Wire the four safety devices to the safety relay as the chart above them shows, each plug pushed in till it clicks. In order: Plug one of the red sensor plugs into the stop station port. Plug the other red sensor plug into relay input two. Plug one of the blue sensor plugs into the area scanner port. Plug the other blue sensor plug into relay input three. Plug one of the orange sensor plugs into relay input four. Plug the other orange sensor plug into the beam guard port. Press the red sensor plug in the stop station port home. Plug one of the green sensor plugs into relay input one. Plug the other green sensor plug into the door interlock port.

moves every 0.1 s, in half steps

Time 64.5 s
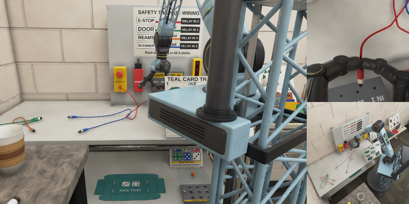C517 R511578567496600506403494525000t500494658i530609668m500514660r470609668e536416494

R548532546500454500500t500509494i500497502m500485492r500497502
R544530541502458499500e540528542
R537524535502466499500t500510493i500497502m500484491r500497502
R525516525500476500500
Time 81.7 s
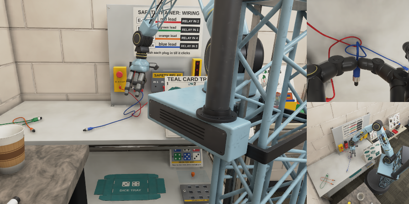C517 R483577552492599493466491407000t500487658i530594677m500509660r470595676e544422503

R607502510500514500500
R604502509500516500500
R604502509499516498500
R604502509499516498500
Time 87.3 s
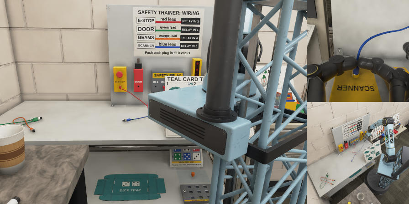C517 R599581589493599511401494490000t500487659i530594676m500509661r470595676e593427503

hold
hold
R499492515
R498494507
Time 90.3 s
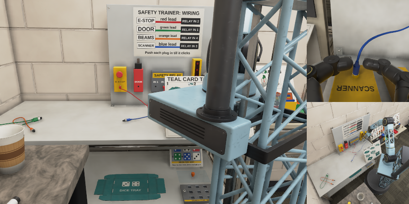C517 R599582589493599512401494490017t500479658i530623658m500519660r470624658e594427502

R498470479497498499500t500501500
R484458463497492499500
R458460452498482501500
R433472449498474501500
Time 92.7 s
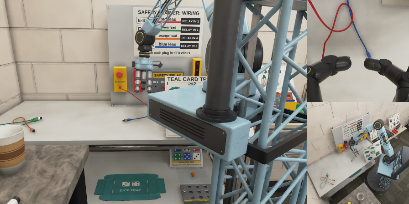C517 R484576550496599490508490401022t500476658i530624657m500521660r470624657e550424506

R421550451500460500500
R438562445500464500500
R452568442500466500500e443534518
R468562446500472500500
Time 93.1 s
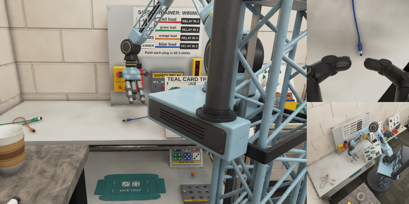C517 R469589539500599489536490407022t500476658i530624657m500521660r470624657e538432511

R478548459500480500500
R489528476500488500500
R496512489
hold
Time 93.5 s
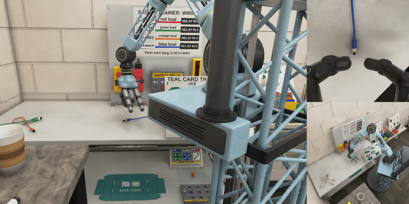C517 R466596533501599489546490412022t500476658i530624657m500521660r470624657e532436513

hold
hold
R508522505
R515546511500498500500
R517562515498496501500
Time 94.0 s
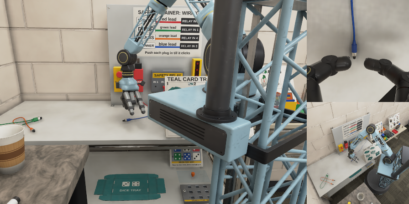C517 R468601534501599489546490412022t500476658i530624657m500521660r470624657e532439515

R516560513498496501500
R512552508501496502500
R506542504
R503532501
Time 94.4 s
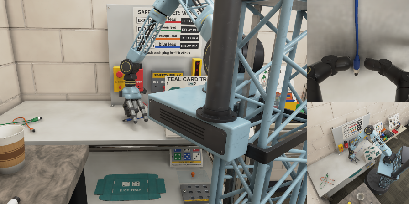C517 R470612535501599488549489413022t500476658i530624657m500521660r470624657e531447521

R501524502
R502514499
hold
Rt500504501m500497500
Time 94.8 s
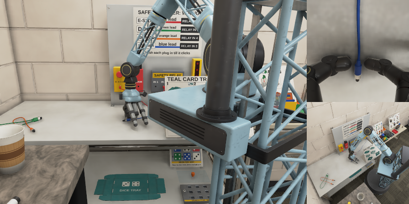C517 R470616536500599489548490413022t500476657i530624657m500521660r470624657e529449522

Rt500506501m500496500
Rt500505501m500496500
Rt500503501m500496500
Rt500502501m500496500
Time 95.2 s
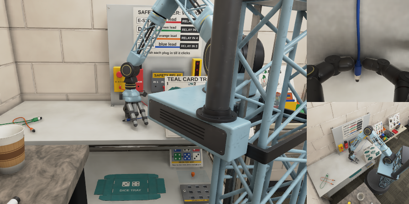C517 R470616536500599489548490413012t500482657i530624657m500517660r470624657e529449522

Rt500502501m500496500
Rt500502501m500496500
Rt500503501m500496500
Rt500503501m500496501
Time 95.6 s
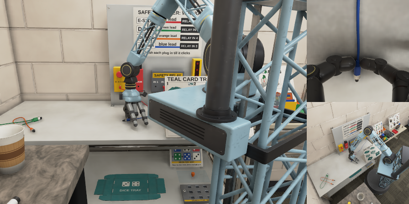C517 R470616536500599489548490413005t500484657i530624657m500513660r470624657e529449522

Rt500503501m500496501
Rt500500499m500496498
Rt500505496i500494505m500488492r500495505
Rt500511493i500493506m500480486r500493506
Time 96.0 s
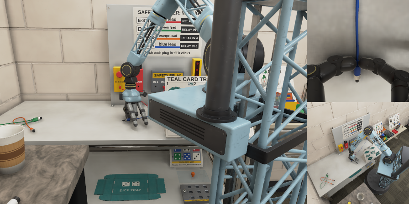C517 R470616536500599489548490413002t500485657i530624658m500510660r470624657e529449522

Rt500513492i500493506m500479485r500493506
R500490500t500511494i500492506m500482489r500490508
R500470500t500508497i500492506m500487493r500492506
R499454498t500505498i500492506m500491495r500494504
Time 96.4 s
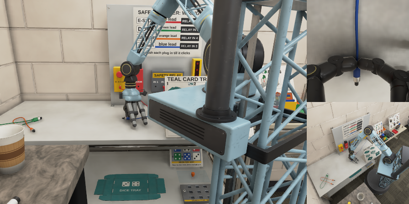C517 R470614536500599489548490413000t500486656i530615664m500509659r470612667e530447521

R501446497t500506498i500492505m500490495
R500448500i500492505
R501458502i500492505
R500474500i500492505
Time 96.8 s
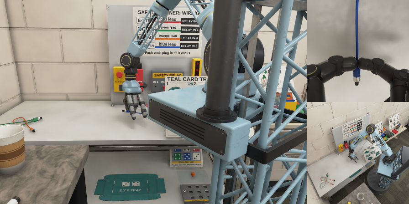C517 R470603536500599489548490413000t500487657i530606671m500509660r470604673e535440517

Rt500507497m500489494
R500498500
Ri500499500
hold
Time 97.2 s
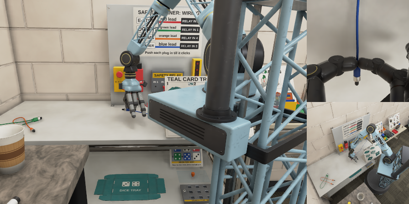C517 R470601536500599489549490413000t500487658i530599675m500509660r470603673e535439517

hold
R517478506497516499500i500498501
R537456512497532499500
R553438516496546500500t500507496i500497501m500487493
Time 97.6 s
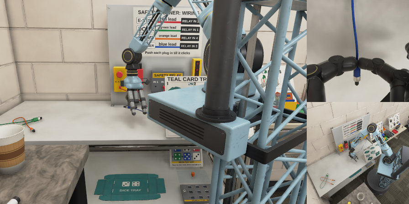C517 R474596537500599488538489408000t500487658i530598675m500509660r470603673e539436515

R563432518493554498500t500509495m500485491
R571432524493558498500t500510494i500498500m500483489
R578438523494560500500t500512493i500499500m500480487
R583452526492560501500t500514492m500478486
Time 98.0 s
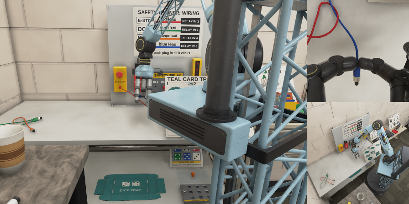C517 R489582541494599485496485401000t500487658i530595676m500509660r470603673e553425506

R590466527492558501500t500515491m500476484
R598484531493556503500m500476483
R600494532494556502500t500515490
R598504537494558502500e550494491
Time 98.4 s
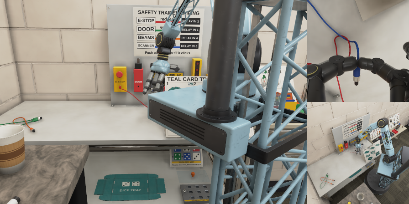C517 R510577548485598484455479413000t500488658i530595676m500509661r470603673e567420501

R588510543495558504500e544502498
R573514549495556504500
R558516555495556504500
R537516563498558505500
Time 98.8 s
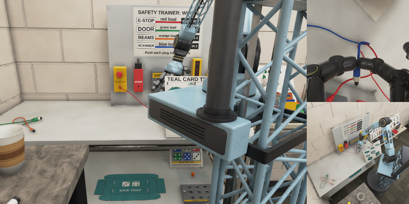C517 R526580559476596489423474442000t500488658i530595676m500509661r470603673e576422502

R523518566500558504500
R515516567500556504500
R509516563500552506500
R507512551501540504500
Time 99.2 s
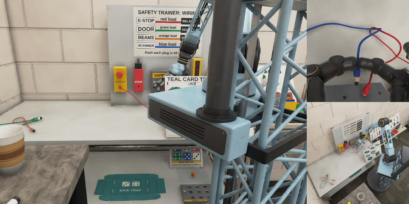C517 R529584573470595499407470479000t500488658i530595676m500509661r470603673e578426507

R504508537501528504500
R499504520501516502500
hold
R499498498502500499500t500514491i500499501m500477484
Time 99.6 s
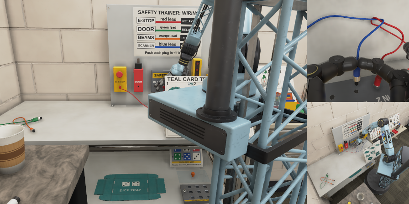C517 R530585579469595503405469493000t500488658i530595676m500509661r470603673e577428509

Rt500511494i500497502m500482489r500503498
R500500500t500507496i500496502m500488493
R499500503i500498501
R499498513r500504497
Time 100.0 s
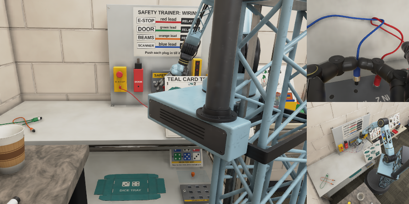C517 R530585579469595503405469492000t500487658i530592678m500509661r470603673e577428508

R499498524502500499500i500502499
R499498524
R499498515
R500498511
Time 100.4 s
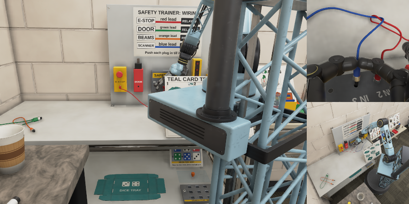C517 R530585583469595504405469492000t500487658i530593677m500509661r470601674e577429510

R499500509
R500500506
R500500506
R501496504503500501500t500509494m500485490r500507496
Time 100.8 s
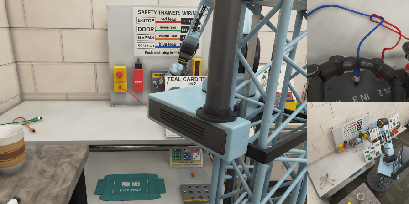C517 R530585584469595504405469492000t500487658i530594677m500509661r470601674e576430510

R501492504504500500500t500511493i500501500m500483489
R503486503506500500500t500512492m500481487
R501482504507500502500t500514491m500478485
R503482503507500502500t500515490m500476483
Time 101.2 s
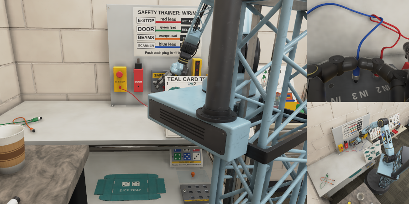C517 R530583584469595507405469491000t500487659i530595677m500509661r470606671e578428509

R504484505507500502500t500516489m500475482
R501488508
R501494513
R499494515502500499500
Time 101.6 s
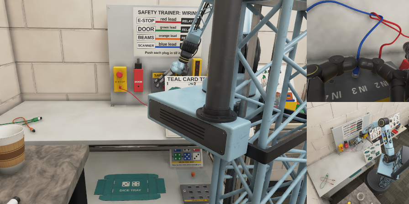C517 R530582585468594509406469490000t500487659i530595677m500509661r470607671e579427508

R500494517
R501494519
R502494521
R502494516
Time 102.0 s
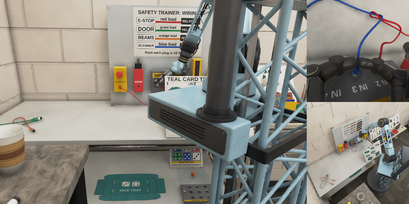C517 R530582586468594509405469490000t500487659i530595677m500509661r470607671e578428508

R502492516
hold
R501494514
R501496508
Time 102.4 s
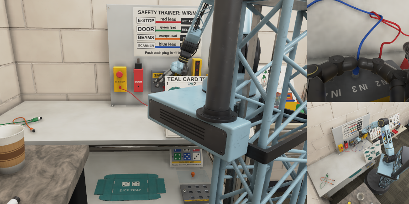C517 R530582586468594509405469490000t500487659i530595677m500509661r470607671e578428508

R500496500
R501496497
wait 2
Rt500515490i500502498m500477484r500503498
Rt500506494i500514492m500489491r500505496
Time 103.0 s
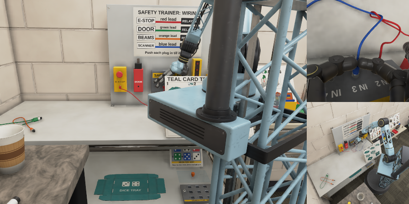C517 R530582586468594509405469490000t500487659i530595676m500509661r470607671e578428508

Rt500497497i500520489m500504497r500513490
R500498500t500493499i500522486m500509499
Rt500493499i500517488m500510500r500512491
Rt500494500i500507494r500508493
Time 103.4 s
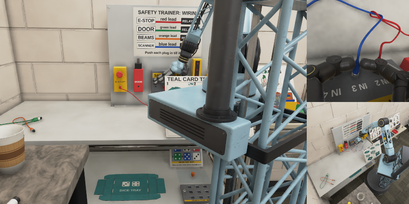C517 R530581586468594510405469490010t500482658i530617664m500516660r470615665e578427508

Rt500497500i500505495m500503500r500505496
Rt500499500i500505495r500505496
R501488491r500508493
R502470478r500505496
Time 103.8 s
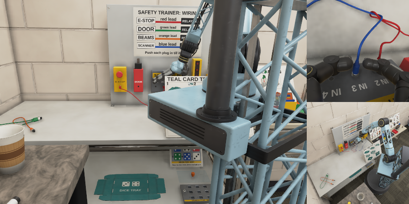C517 R530580586468594510405469490016t500479657i530623658m500519660r470621660e578427507

R490458459500510500500r500504496
R467460442499524498500
R447472435499536496500
R439484436499542496500r500501499e425456450
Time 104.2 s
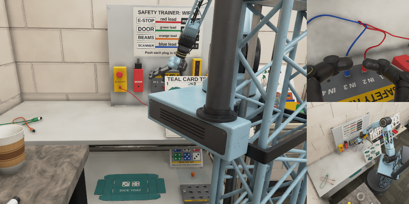C517 R526573576470594514405470502016t500479658i530624657m500518660r470624657e570416496

R438490440499542496500t500498500m500502500e428464457
R442494450499536496500t500497500m500503500e432474464
R445496457499530496500e435480470
R448498460497528497500e435484470
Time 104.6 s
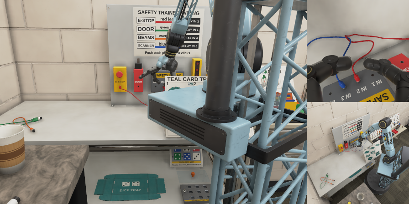C517 R511571563479595521409473532020t500477658i530624657m500521660r470625657e556410488

R447496463497526499500e433488472
R446498465497524499500e433490472
R447500469499524498500e434494474
R445502470499524498500e434498474
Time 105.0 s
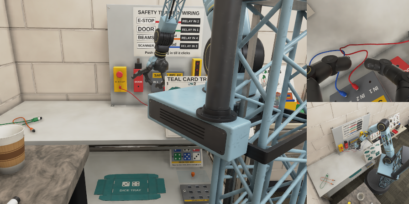C517 R500571556484596523417474550022t500476658i530624657m500521660r470625657e542408482

R442502471497522499500e434500474
R437502471497522497500e434502474
R435504471499522496500e435504476
R426506471499524498500e433508477
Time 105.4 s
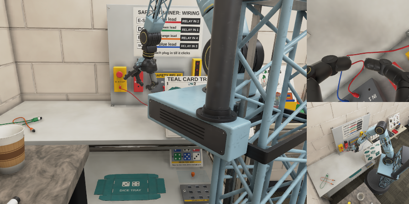C517 R487572549489597524427476564022t500476658i530624657m500521660r470625657e528408477

R419506469497526499500e433512477
R412506466497528499500e434514479
R404506462497530499500e435516482
R401508461497532499500e432520479
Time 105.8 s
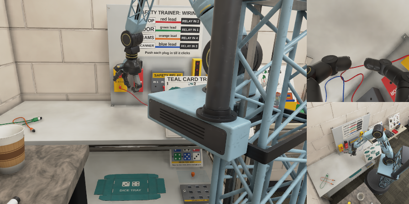C517 R468573542495597523442478578022t500476658i530624657m500521660r470625657e514411472

R402508463498532501500e430524474
R402508463498530501500e426526471
R402506463498530501500e426528471
R399508462497532499500e430532474
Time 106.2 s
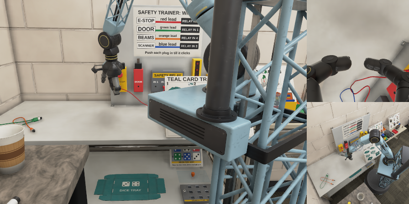C517 R446575534501598522462480591022t500476658i530624657m500521660r470625657e498417467

R399508462497532499500
R399508462498532501500
R399508462498530501500
R399508462496530501500
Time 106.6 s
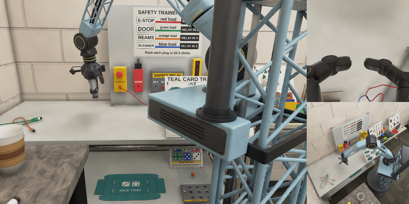C517 R424577525507598519486482597022t500476658i530624657m500521660r470625657e483425461

R399508462497532503500
R401506461499532503500
R401506461498530501500
R399508462496530501500
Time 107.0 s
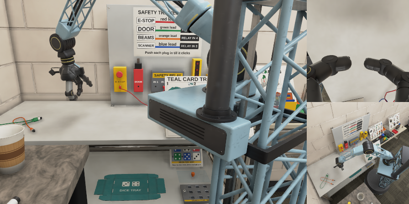C517 R403578516510598515510484598022t500476658i530624657m500521660r470625657e470436456

R400510464497532503500
R402510463499532503500
R402514463499532503500
R403524465497534503500
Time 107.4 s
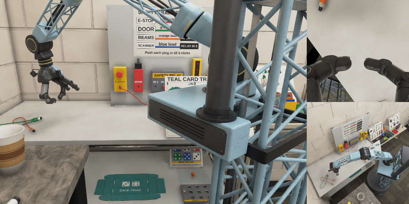C517 R381581508512599511535486593022t500476658i530624657m500521660r470625657e458450452

R403532467498536505500
R409542469498536505500
R416550472498536505500
R433550481500530504500
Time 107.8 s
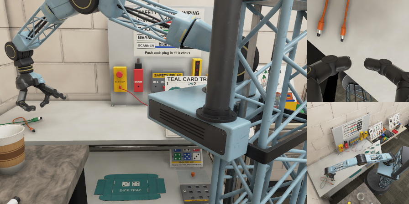C517 R361590501513599505559488580022t500476658i530624657m500521660r470625657e447471451

R452540487500522504500
R473522491499514503500
R490508497499506503500
hold
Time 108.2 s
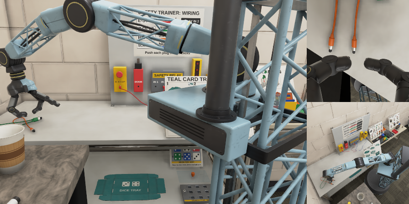C517 R354596499512599504569489572022t500476658i530624657m500521660r470625657e444482452

hold
hold
R499504503
R494524507497500503500
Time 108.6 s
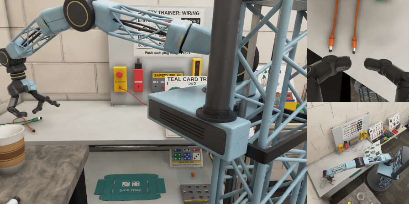C517 R354596499511599504568489572022t500476658i530624657m500521660r470625657e444482452

R490546513494502507500
R486560518492502507500
R486562518493500509500
R490556513
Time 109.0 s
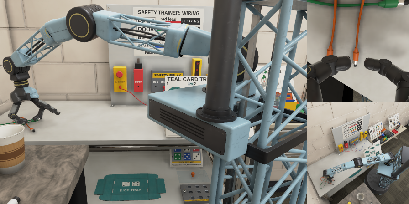C517 R351606501508600499569495572022t500476658i530624657m500521660r470625657e443492458

R496544506498502505500
R498532501499502503500
R501524502
R500514500
